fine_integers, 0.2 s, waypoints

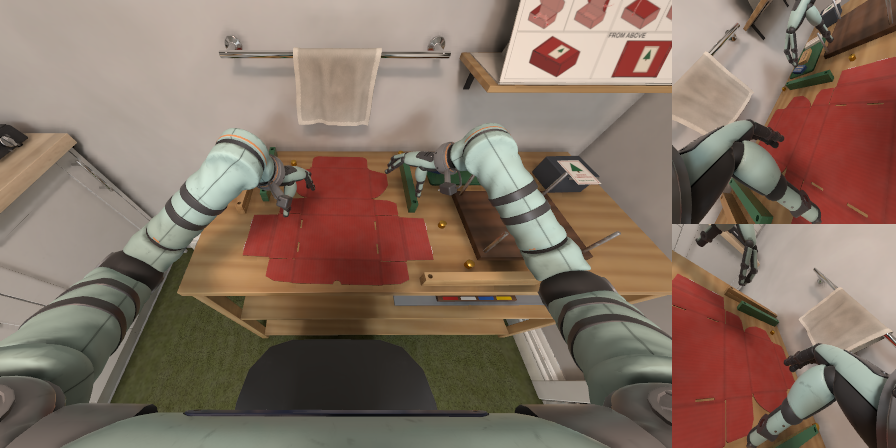R 535 -168 175, 13 12 -99, 71 69 17, 81, tips 13 -10 103, 18 89 104, 3 90 105. L 469 92 180, 0 0 -100, -86 52 0, 81, tips 13 10 103, 18 -89 104, 3 -90 105. Base. Head 0 50. Camera 114 6 583, 57 0 -82, 0 -100 0
53484,-16820,17507,11935,28202,2418,8060,1265,-1042,10328,1780,8907,10425,342,8969,10525,46912,9232,18002,15405,-27334,42,8060,1269,1034,10331,1782,-8903,10426,343,-8952,10525,0,0,0,15,8723

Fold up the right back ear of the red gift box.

53375,-17192,17497,11938,28201,2487,8060,1258,-1031,10331,1784,8896,10429,337,8960,10529,46806,8862,18094,15423,-27359,-16,8060,1269,1033,10331,1783,-8903,10426,343,-8952,10525,-20,-53,-2,18,8720
